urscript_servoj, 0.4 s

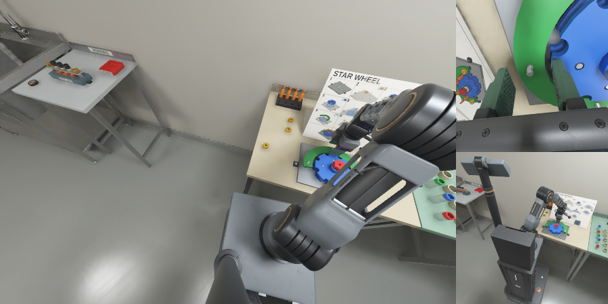R joints 27 25 109 0 46 68, 446 -200 66, 0 0 -100, -99 10 0, 48. Torso joints 478. Base. Head 12 60. Camera 5 180 638, 49 10 -87, 21 -98 0
servoj([0.4796, 0.4358, 1.8948, 0.0065, 0.8086, 1.1876])
rq_move(126)
set_torso([0.478])
set_base([0.000, 0.000, 0.0000])
set_head([0.2100, 1.0488])

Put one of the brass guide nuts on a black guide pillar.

servoj([0.3445, 0.3802, 1.9093, 0.0070, 0.8498, 1.0693])
rq_move(134)
set_base([0.000, 0.000, -0.0002])
